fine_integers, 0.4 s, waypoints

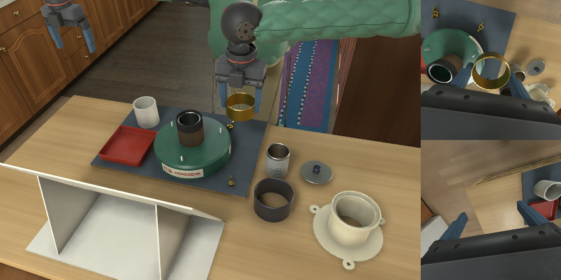R 652 -386 225, 0 0 -100, 0 100 0, 110. L 735 158 170, 1 0 -100, 0 100 0, 74. Camera 1367 336 663, -67 -29 -68, -34 94 -6
65240,-38643,22464,-4,-31399,-19,11000,73504,15789,16974,7,31325,-72,7439

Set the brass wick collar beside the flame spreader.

65250,-38626,22468,5,-31405,-1,11000,69247,25615,10751,8,31380,-18,6454
